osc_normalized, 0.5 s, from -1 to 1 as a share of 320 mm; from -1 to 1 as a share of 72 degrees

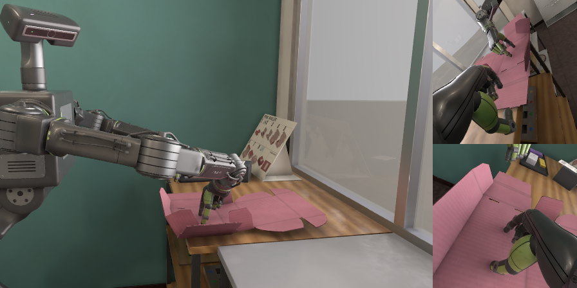R 492 -17 18, -29 2 -96, 6 100 0, 44, tips 15 5 125, 16 83 126, 7 44 72, -10 40 65, -21 39 59. L 425 275 43, 14 -34 -93, -33 87 -36, 28, tips 16 -17 106, 16 -76 108, 6 -44 74, -10 -40 66, -22 -39 60. Base. Camera 303 -1099 444, 20 96 -17, 98 -20 2

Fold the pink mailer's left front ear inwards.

[-0.001, 0.000, 0.000, 0.000, 0.000, 0.000, 0.01, 0.000, 0.000, 0.000, 0.000, 0.000, 0.000, 0.000, 0.000, 0.000, 0.000, 0.000, 0.000, 0.000, 0.000, 0.000, -0.108, -0.188, 0.119, 0.091, 0.045, 0.149, 0.43, 0.000, 0.000, 0.000, 0.000, 0.000, 0.000, 0.000, 0.000, 0.000, 0.000, 0.000, 0.000, 0.000, 0.000, 0.000, 0.000, 0.000, 0.000]
